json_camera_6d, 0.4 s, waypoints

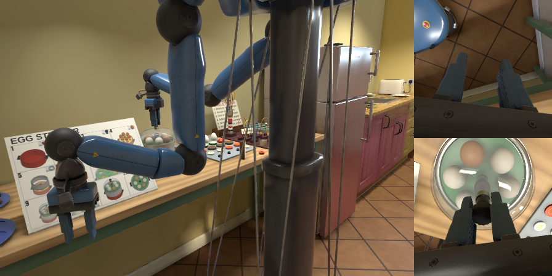R -251 -73 1265, 5 97 25, 28 -25 93, 23. L -303 231 621, 4 97 25, -99 8 -15, 41. Base. Camera 446, -5 -97 -25
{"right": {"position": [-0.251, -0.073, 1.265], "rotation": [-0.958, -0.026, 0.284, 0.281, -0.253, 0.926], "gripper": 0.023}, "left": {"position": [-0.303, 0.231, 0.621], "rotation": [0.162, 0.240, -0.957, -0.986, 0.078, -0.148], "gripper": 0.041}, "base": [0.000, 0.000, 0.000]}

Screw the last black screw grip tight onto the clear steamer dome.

{"right": {"position": [-0.251, -0.072, 1.266], "rotation": [-0.959, -0.027, 0.284, 0.281, -0.254, 0.926], "gripper": 0.033}, "left": {"position": [-0.304, 0.231, 0.621], "rotation": [0.162, 0.239, -0.957, -0.986, 0.078, -0.147], "gripper": 0.041}, "base": [0.000, 0.000, 0.000]}
